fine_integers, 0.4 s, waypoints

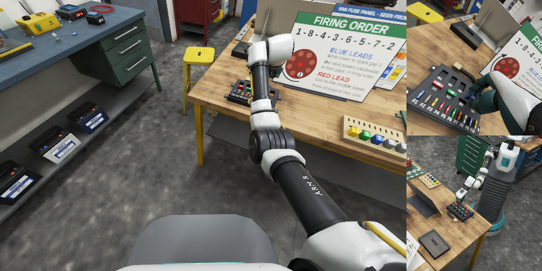R 701 -278 98, 0 1 -100, 89 -45 -1, 4, tips 15 37 124, 23 57 125, 6 57 126, -10 43 56, -22 42 51. Base. Camera 103 -4 531, 59 -1 -81, -1 -100 0
70134,-27756,9752,-26707,-16382,-14,422,1488,3746,12425,2347,5675,12546,602,5661,12561,-1026,4303,5570,-2214,4196,5055,0,0,0

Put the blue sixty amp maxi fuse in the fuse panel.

70190,-27712,7098,-26418,-16759,-321,0,1580,5001,11990,2230,5029,12326,595,5050,12285,-1039,4329,5565,-2174,4197,5043,7,11,1
